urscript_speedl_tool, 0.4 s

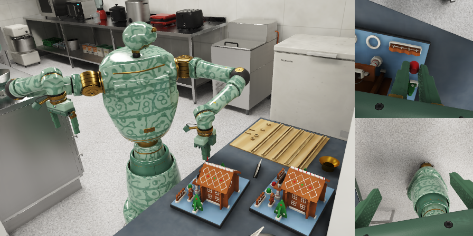R -501 548 1032, 0 100 0, -84 0 54, 110. L 62 768 1072, 0 100 1, 58 -1 81, 16. Base. Camera 871, -4 47 88, 100 9 0

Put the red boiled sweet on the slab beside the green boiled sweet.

speedl(in_tool([0.000, 0.000, 0.000, 0.00, 0.00, 0.00]), a=5) # right
rq_move(0) # right
speedl(in_tool([0.013, -0.182, 0.066, 0.00, -0.01, -0.05]), a=5) # left
rq_move(225) # left
set_base([0.000, 0.000, 0.000])
